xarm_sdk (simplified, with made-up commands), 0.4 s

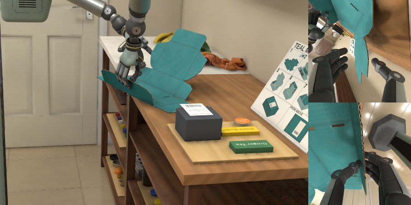R 428 -40 937, -2 21 -98, -93 -35 -6, 0, tips 0 -2 143, 23 11 146, 0 13 145, -23 15 146. L 553 234 1008, 38 -87 -32, 69 50 -53, 60, tips 0 40 145, 23 -38 146, 0 -38 147, -23 -38 147. Base. Camera 72 -1895 1489, 23 92 -32, 97 -22 5
right.set_servo_cartesian([427.9, -39.9, 937.0, -176.7, 11.9, -68.5])
right.set_gripper_position(0)
right.move_thumb(0.0, -2.1, 143.3)
right.move_index(23.0, 10.8, 145.7)
right.move_middle(0.0, 13.1, 144.8)
right.move_ring(-23.0, 14.6, 146.0)
left.set_servo_cartesian([552.7, 234.2, 1007.7, -120.9, 51.8, 178.6])
left.set_gripper_position(401)
left.move_thumb(0.0, 39.6, 144.8)
left.move_index(23.0, -37.7, 146.3)
left.move_middle(0.0, -37.6, 146.7)
left.move_ring(-23.0, -37.8, 146.7)
base.move(0.0, 0.0, 0.0)

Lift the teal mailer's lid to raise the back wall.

right.set_servo_cartesian([428.9, -40.0, 937.3, -176.7, 11.9, -68.6])
right.move_thumb(0.0, 16.0, 133.0)
right.move_index(23.0, -2.2, 139.7)
right.move_middle(0.0, 2.2, 140.6)
right.move_ring(-23.0, 1.7, 141.0)
left.set_servo_cartesian([553.7, 234.1, 1007.9, -120.9, 51.9, 178.6])
left.set_gripper_position(405)
left.move_thumb(0.0, 39.4, 144.8)
left.move_index(23.0, -38.1, 146.3)
left.move_middle(0.0, -38.0, 146.7)
left.move_ring(-23.0, -38.2, 146.7)
base.move(0.0, -0.1, 0.0)
